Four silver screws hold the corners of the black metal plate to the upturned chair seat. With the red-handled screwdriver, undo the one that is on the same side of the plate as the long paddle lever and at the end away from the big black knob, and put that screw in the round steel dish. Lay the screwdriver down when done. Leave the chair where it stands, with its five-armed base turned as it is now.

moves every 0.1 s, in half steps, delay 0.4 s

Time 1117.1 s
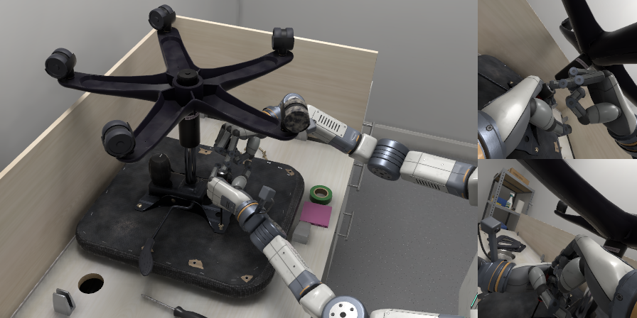C539 R500697482456570443432433470000t521544580i517551625m506544574r490540566l478539560e595702501 L500705497505494600599509496025t515501624i521460566m505461565r490461606l474448607e557709392

Ri499501500 L484500500500460500500
L474500498500440500500
L472502495498434500500
L479502493498444500500
L483502492498454500500
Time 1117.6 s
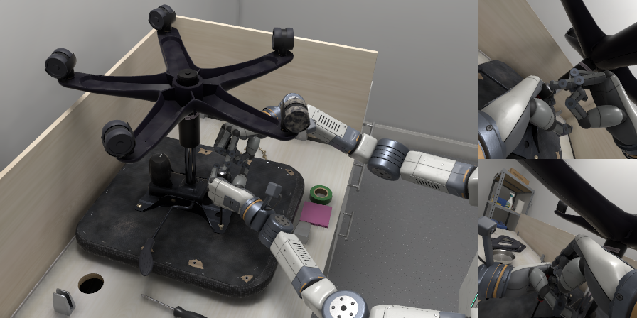C539 R500697482456570443432433470000t521544580i517550625m506544574r490540566l478539560e595702501 L497705497486494599599509515024t515500625i520460565m506461565r490461606l474448607e557706395

L489502495500470500500
hold
Ri499503500
hold
L500502500i500502503m500501505
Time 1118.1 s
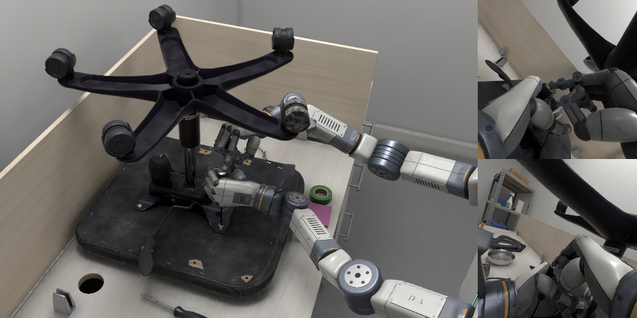C539 R500697482456570443432433470000t521544580i517550625m506544574r490540566l478539560e595702501 L490705495442495582581509558024t515500625i520460565m506461565r490461606l474448607e567705412

Ri499503500 Lt500504499m500500506
Ri499504500 Lt500503500i500501504m500499508
Lt500499500i500501504m500499508
Lt500498500i500502503
Lm500503502
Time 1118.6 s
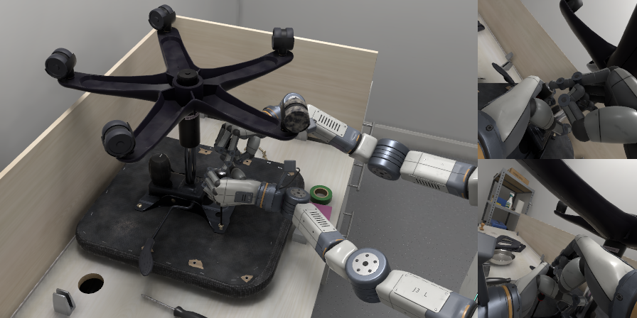C539 R500697482456570443432433470000t521544580i517549625m506544574r490540566l478539560e595702501 L489705494438495579578509562023t515500624i520462567m506462569r490461606l474448607e570704415

Ri499504501 Lt500502500i499503501m500504499
Ri499505501 Lt500502500i499504500m500504498
Lt500499500m500502498
Ri499505501 Li499503501
Li499502503
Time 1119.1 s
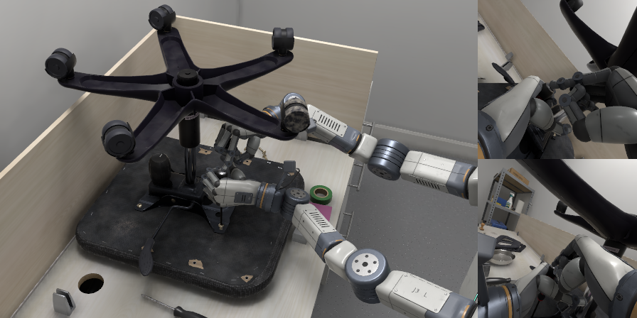C539 R500697482456570443432433470000t521544580i517549625m506544574r490540566l478539560e595702501 L489705494439495579578509562021t515500624i519464571m506463576r490461606l474448607e570704415

Lt500501500i500500505
Li500498505
Ri499505501 L500500500500500500500t500501500i501496503
Ri499505501 L505500503500514500500t500499500i501496501
L511498507500532500500i501497499
L517498506500550500500i501499496
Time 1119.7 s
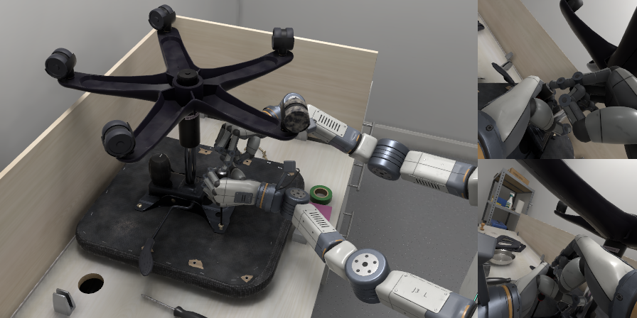C539 R500697482456570443432433470000t521544580i517550625m506544574r490540566l478539560e595702501 L489705494439495579578509561018t515500624i518468576m506465574r490461606l474448607e570704415

L525496508501566502500i500502497e451504408
L528498505500566502500i499504496
L522502503498546500500i498505498
L514500501500532500500i498505498
L512500501500528500500
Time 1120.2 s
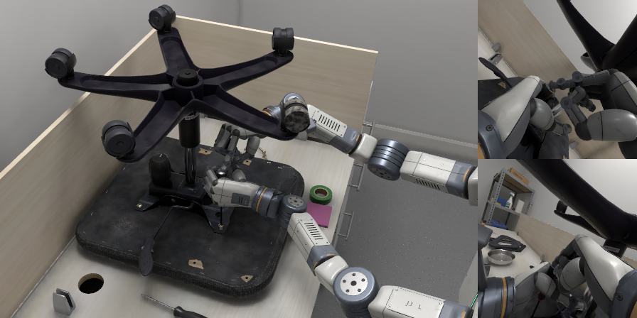C539 R500697482456570443432433470000t521544580i517551625m506544574r490540566l478539560e595702501 L493705496463495593592509538020t515500624i520463575m506465574r490461606l474448607e559707399

L508502500500524500500t500501500i500501500e502510492
Ri499504501 L506504499500514500500i501497501e503510497
Lt500501500i502495502
Ri499503500 L500500500t500499500i502495502
L500500500500500500500t500499500i501495502
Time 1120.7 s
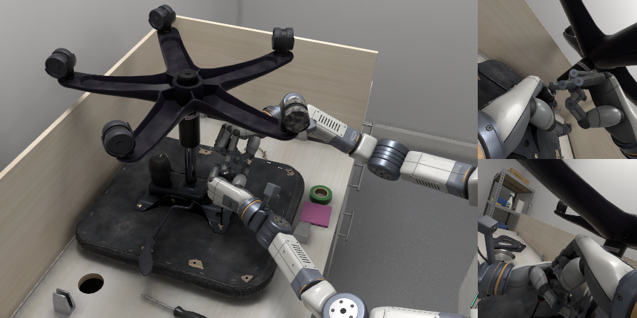C539 R500697482456570443432433470000t521544580i517550625m506544574r490540566l478539560e595702501 L500704497501494600600509500017t515499624i518470573m506465574r490461606l474448607e557708391

R498502500i499501500 Li501497499m500498496
Ri499502500 Li500499496m500499495
Li500500494m500499495
Li500500495m499499495
Ri500501500 Li500500493m499499494
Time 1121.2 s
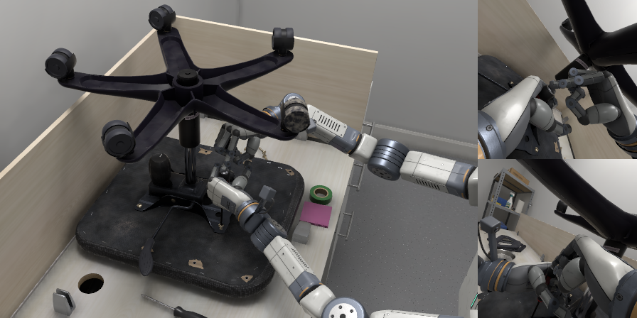C539 R500697482456570443432433470000t521544580i517551625m506544574r490540566l478539560e595702501 L500705497505495600600509496020t515500624i520464575m506465574r490461606l474448607e557709391

Li500500493m499499494
Lt500502500i500500493
Lm500498496
Ri499501500 Lt501500500i500498497m501497498
Lt500499500i500497499m501496500
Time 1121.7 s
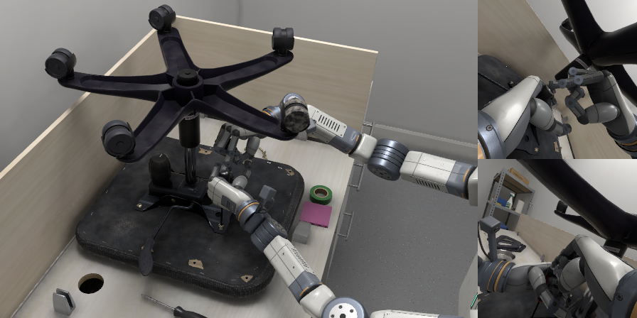C539 R500697482456570443432433470000t521544580i517551625m506544574r490540566l478539560e595702501 L500705497505495600600509496021t515500624i520463568m505464567r490461606l474448607e557709391

hold
hold
hold
hold
L494500501502488500500
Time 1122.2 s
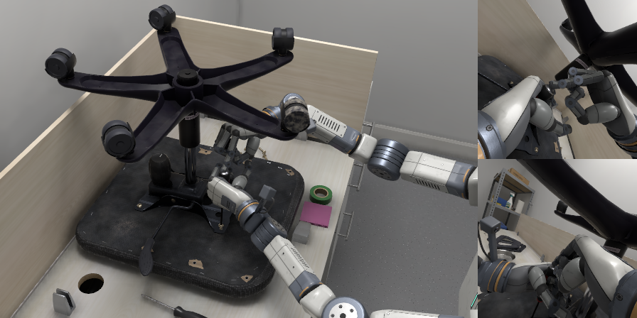C539 R500697482456570443432433470000t521544580i517550625m506544574r490540566l478539560e595702501 L500705497504495600600509496022t515500624i520463567m506464566r490461606l474448607e557709391

L489500502500476500500
L487502501498472500500
L482502500500458500500
L474502498502438500500
L472502495500434500500
